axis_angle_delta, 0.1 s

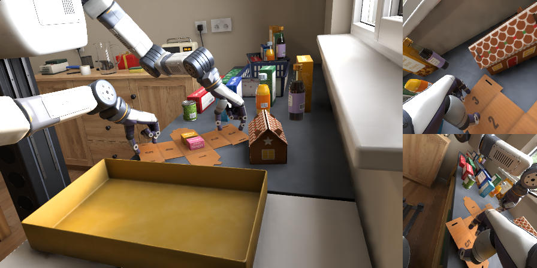R 304 9 29, 5 12 -99, 45 88 13, 32, tips 17 13 125, 15 77 125, 7 44 75, -10 40 66, -22 40 59. L 532 147 31, -12 -4 -99, -94 -31 13, 31, tips 15 -17 124, 14 -82 125, 6 -44 74, -10 -40 66, -22 -39 59. Base. Camera 677 -716 369, -25 89 -38, 97 23 -9

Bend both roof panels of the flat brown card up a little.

right position: 0.7 0.4 1.7; rotation: 0.50 -0.78 0.39 0.7; gripper: 1.8; thumb: -0.6 1.4 -0.2; index: 0.0 0.0 0.0; middle: 0.0 0.0 0.0; ring: 0.0 0.0 0.0; little: 0.0 0.0 0.0
left position: -0.7 -0.6 1.6; rotation: -0.49 0.71 -0.50 0.6; gripper: 1.7; thumb: -0.1 0.0 0.0; index: 0.2 1.5 -0.1; middle: 0.0 0.0 0.0; little: 0.0 0.0 0.0
base: 0.0 0.0 0.0
